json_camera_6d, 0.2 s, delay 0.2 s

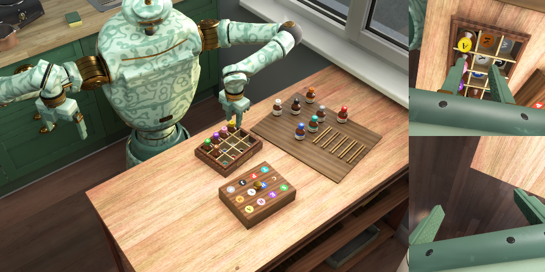R -421 -17 1323, 4 70 71, 94 22 -27, 110. L 110 -58 1623, 4 70 71, 70 49 -52, 38. Base. Camera 1237, -4 -71 -71
{"right": {"position": [-0.421, -0.017, 1.323], "rotation": [0.342, -0.682, 0.646, 0.939, 0.216, -0.268], "gripper": 0.110}, "left": {"position": [0.110, -0.058, 1.623], "rotation": [0.715, -0.517, 0.471, 0.698, 0.493, -0.519], "gripper": 0.038}, "base": [0.000, 0.000, 0.000]}

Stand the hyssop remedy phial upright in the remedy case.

{"right": {"position": [-0.420, -0.017, 1.323], "rotation": [0.342, -0.682, 0.647, 0.939, 0.216, -0.268], "gripper": 0.110}, "left": {"position": [0.204, -0.066, 1.621], "rotation": [0.716, -0.518, 0.468, 0.697, 0.493, -0.521], "gripper": 0.038}, "base": [0.000, 0.000, 0.000]}
